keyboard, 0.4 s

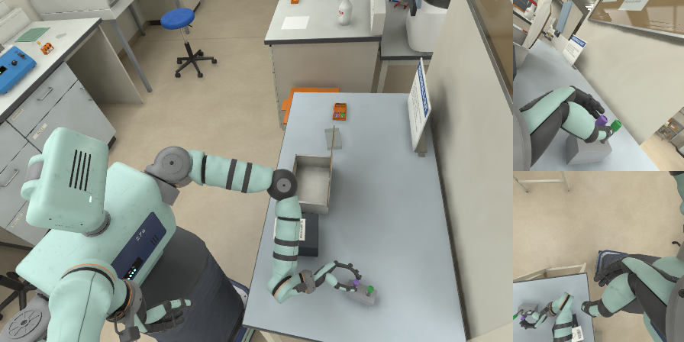R -238 592 141, 72 63 29, -56 78 -29, 39, tips 12 13 104, 18 65 105, 3 65 105. L 138 878 268, 88 10 -46, -47 0 -88, 24, tips 12 -21 105, 17 -58 105, 3 -57 105. Base. Camera 1762, -12 78 61, 99 16 0

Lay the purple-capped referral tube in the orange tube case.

L> a3 r1 w1 x12 thumb 0 -8 0 index 0 6 0 middle 0 7 0
